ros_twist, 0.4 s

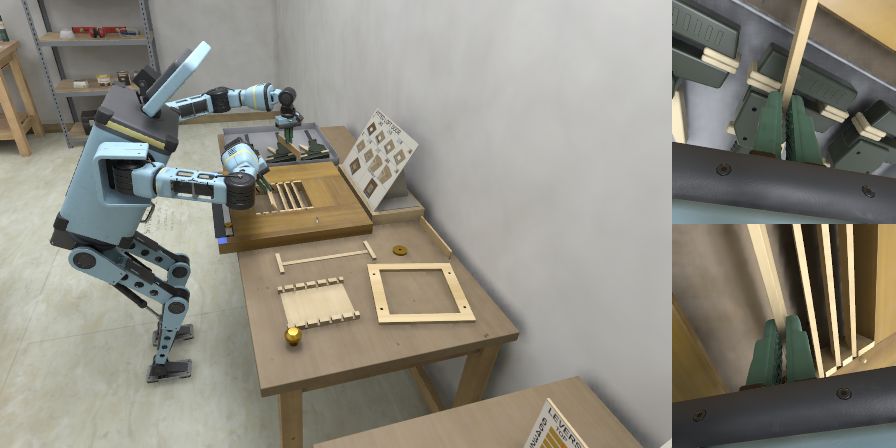R 510 -43 883, 50 2 -87, 87 1 50, 6. L 662 319 930, 0 -1 -100, -97 -25 0, 6. Base. Camera 339 -1577 1712, 24 80 -54, 96 -27 4

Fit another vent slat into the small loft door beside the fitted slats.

right_twist: {linear: {x: 0.005, y: 0.000, z: -0.011}, angular: {x: 0.00, y: 0.00, z: -0.02}}
right_gripper: {position: 0.000}
left_twist: {linear: {x: 0.000, y: 0.000, z: 0.000}, angular: {x: 0.00, y: 0.00, z: 0.00}}
left_gripper: {position: 0.000}
cmd_vel: {linear: {x: 0.000, y: 0.000}, angular: {z: 0.000}}
